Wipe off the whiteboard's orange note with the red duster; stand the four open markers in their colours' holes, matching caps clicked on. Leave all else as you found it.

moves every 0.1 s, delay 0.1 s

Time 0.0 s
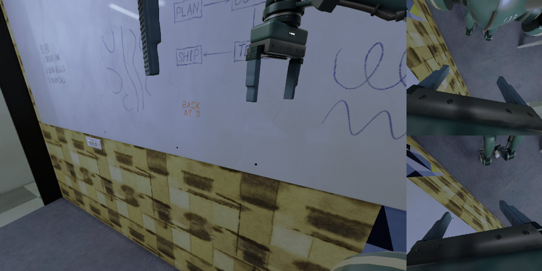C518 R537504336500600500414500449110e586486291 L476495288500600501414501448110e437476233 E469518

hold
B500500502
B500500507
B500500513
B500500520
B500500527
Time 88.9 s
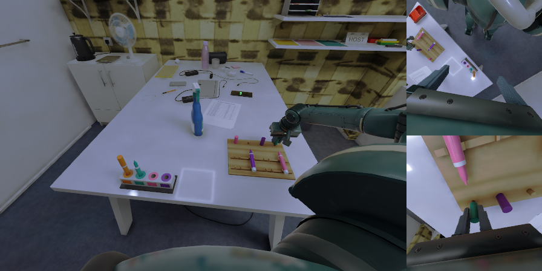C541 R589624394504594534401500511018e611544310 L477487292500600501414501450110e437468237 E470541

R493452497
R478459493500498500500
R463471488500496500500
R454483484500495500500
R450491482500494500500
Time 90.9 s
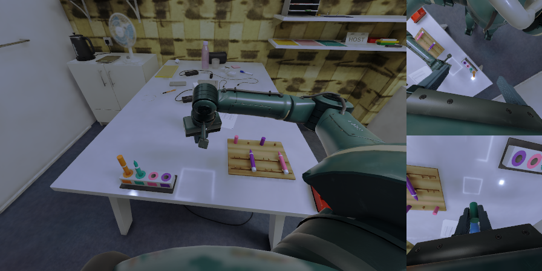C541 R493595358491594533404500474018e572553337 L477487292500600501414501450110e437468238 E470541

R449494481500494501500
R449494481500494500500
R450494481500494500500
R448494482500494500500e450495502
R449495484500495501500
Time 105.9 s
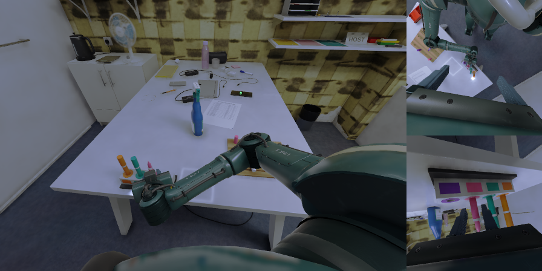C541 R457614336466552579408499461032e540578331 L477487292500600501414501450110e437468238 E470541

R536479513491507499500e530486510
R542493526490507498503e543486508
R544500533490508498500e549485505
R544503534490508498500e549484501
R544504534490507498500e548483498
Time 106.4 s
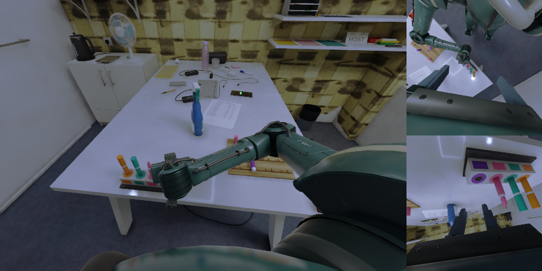C541 R477607346478566572404496474035e562570334 L477487292500600501414501450110e437468238 E470541

R544504534490507498500e546481496
R543503534491507498500e542480494
R543503533491507498503
R543503532490507498500
R544503533490507498500
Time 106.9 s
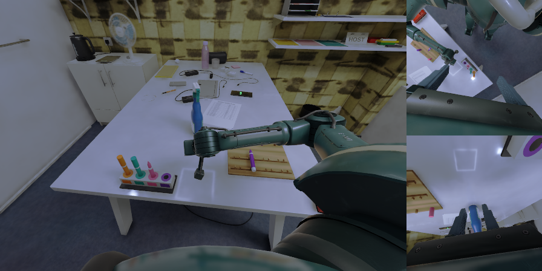C541 R503609365490580559401496489038e583560330 L477487292500600501414501450110e437468238 E470541

R543503533491507499500
R543503533490507499500
R544503533490507498500
R544502533490507498503
R543502533490507498500e507491497
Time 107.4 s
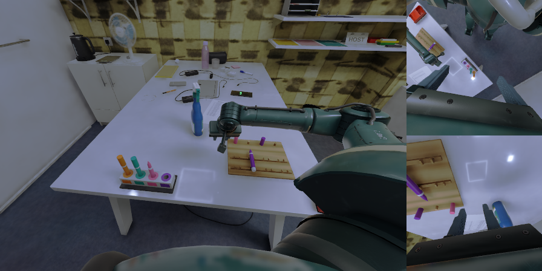C541 R524610382498589546400497501039e594554325 L477487292500600501414501450110e437468238 E470541

R541505531491507498500e502493500
R532519525493506498500e497501502
R522531517495504499500e494507503
R511524508
R504508503
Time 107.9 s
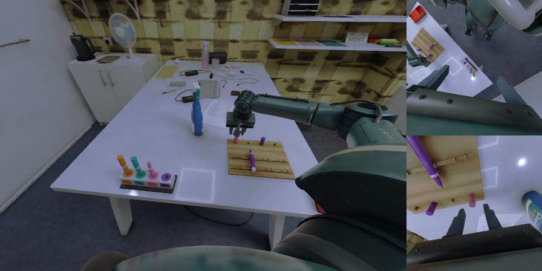C541 R541619395503594534401500511041e593554326 L477487292500600501414501450110e437468237 E470541

hold
hold
hold
hold
R499513502500500500495
R499525505
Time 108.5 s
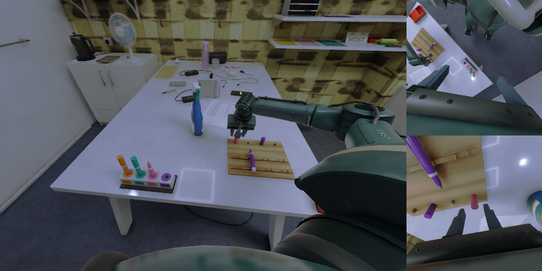C541 R541620395503594534401499511041e592555326 L477487292500600501414501450110e437468238 E470541

R500528506
R501521507
R501511504
R500503501
hold
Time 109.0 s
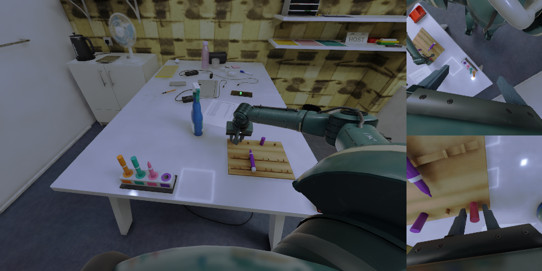C541 R541630398503594534401500511036e589558327 L477487292500600501414501450110e437468238 E470541

R499500500500500500464
hold
hold
hold
hold
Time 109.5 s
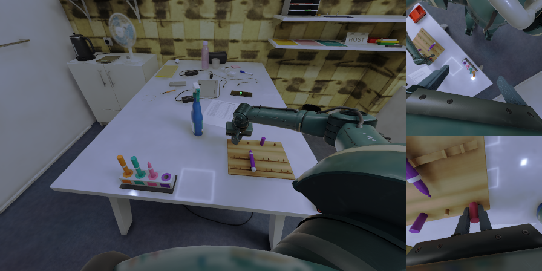C541 R541631398503594534401500511018e589558327 L477487292500600501414501450110e437468238 E470541

hold
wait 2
R501485500
R500468500
R499455500
R496454497500499499500
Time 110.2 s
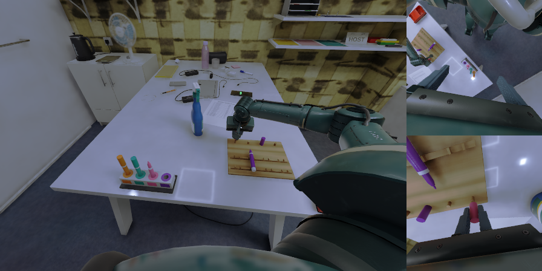C541 R541619398503594534401500511018e591555327 L477487292500600501414501450110e437468238 E470541

R483458489500496500500
R471469481500494500500
R462479475500493500500e491495507
R458488472499492500500
R457491471499491500500
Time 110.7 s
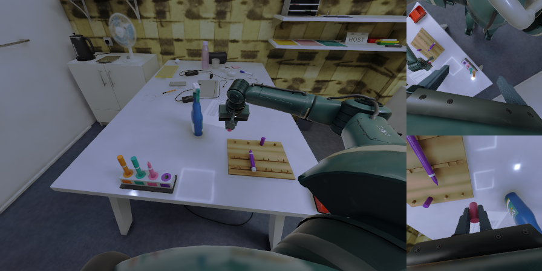C541 R525604387500594534400500500018e589551329 L477487292500600501414501450110e437468238 E470541

R457491471500491500500
R457491471500492500500
R457491470500492500500
R457491471500491500500e476502511
R457491471500491501500e473500511
